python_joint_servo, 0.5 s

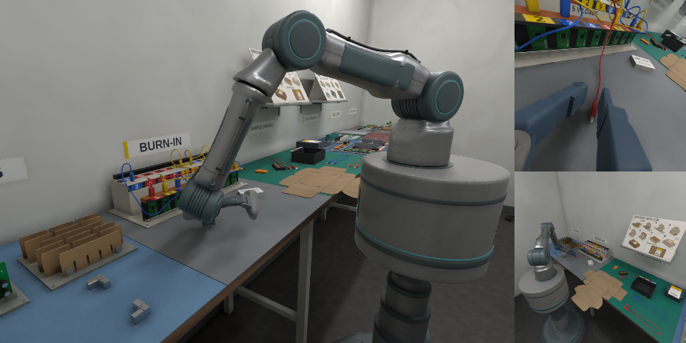R joints -54 69 84 -63 70 -34, 522 316 837, 54 -68 -50, -75 -66 9, 22. Torso joints 244. Base. Camera -16 880 1177, 53 -80 -27, -83 -55 0
arm.servo_j([-0.935, 1.205, 1.465, -1.102, 1.222, -0.585])
arm.gripper.move(0.022)
torso.move(0.244)
base.move(0.000, 0.000, 0.000)

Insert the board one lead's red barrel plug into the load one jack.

arm.servo_j([-0.938, 1.210, 1.459, -1.080, 1.232, -0.592])
